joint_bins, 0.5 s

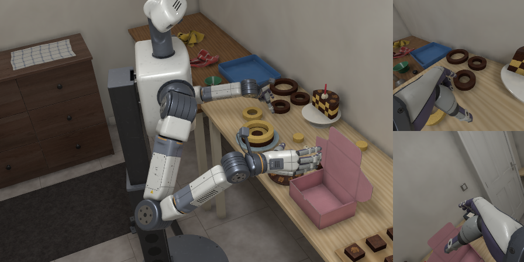R joints -28 29 53 138 -106 46 -125, 413 -391 413, 70 66 -28, 71 -67 20, 96, tips 15 -12 123, 21 106 124, 4 106 125, -13 107 122, -28 104 102. L joints 3 26 -13 105 -17 -77 103, 540 362 84, 48 -7 -88, -26 -96 -7, 72, tips 15 12 123, 15 -106 124, 6 -44 74, -10 -40 66, -22 -39 60. Torso joints 847. Base. Camera 37 -1410 1271, 6 81 -59, 99 -13 -9

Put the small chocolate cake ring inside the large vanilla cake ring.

128 128 128 128 129 128 128 255 128 128 128 128 128 128 128 128 128 128 128 128 128 128 128 149 139 140 76 157 165 115 190 128 128 128 128 128 128 128 128 128 128 128 128 128 128 128 128 128 128 128
